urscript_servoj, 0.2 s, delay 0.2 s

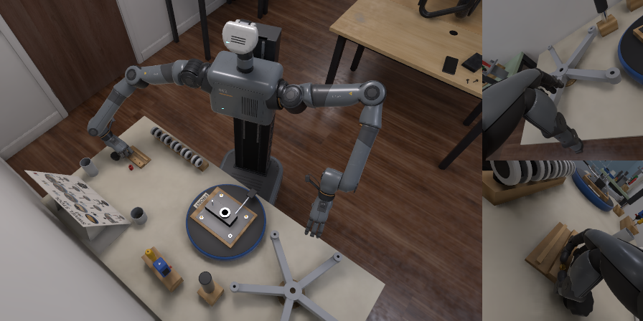R joints 2 78 -37 56 136 -72 -125, 285 -601 20, -1 0 -100, 25 97 0, 7, tips 17 30 108, 25 63 109, 6 44 75, -13 40 66. L joints 63 118 -101 115 -93 14 -165, 420 427 201, -1 0 -100, -100 0 1, 96, tips 17 13 122, 29 -106 123, 6 -107 125, -18 -107 121. Torso joints 613. Base. Camera 1021 329 1516, -50 -18 -84, -33 94 -1
servoj([0.0361, 1.3552, -0.6399, 0.9744, 2.3777, -1.2585, -2.1812]) # right
rq_move(238) # right
set_thumb([0.017, 0.030, 0.108]) # right
set_index([0.025, 0.063, 0.109]) # right
set_middle([0.006, 0.044, 0.075]) # right
set_ring([-0.013, 0.040, 0.066]) # right
servoj([1.0917, 2.0638, -1.7590, 2.0094, -1.6204, 0.2470, -2.8871]) # left
rq_move(0) # left
set_thumb([0.017, 0.013, 0.122]) # left
set_index([0.029, -0.106, 0.123]) # left
set_middle([0.006, -0.107, 0.125]) # left
set_ring([-0.018, -0.107, 0.121]) # left
set_torso([0.613])
set_base([0.000, 0.000, 0.0000])

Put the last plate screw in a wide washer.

servoj([0.0383, 1.3520, -0.6406, 0.9706, 2.3756, -1.2593, -2.1819]) # right
rq_move(254) # right
set_thumb([0.017, 0.034, 0.108]) # right
set_index([0.025, 0.058, 0.109]) # right
set_middle([0.006, 0.044, 0.074]) # right
servoj([1.0921, 2.0634, -1.7583, 2.0096, -1.6216, 0.2484, -2.8855]) # left
set_base([0.000, 0.000, 0.0001])
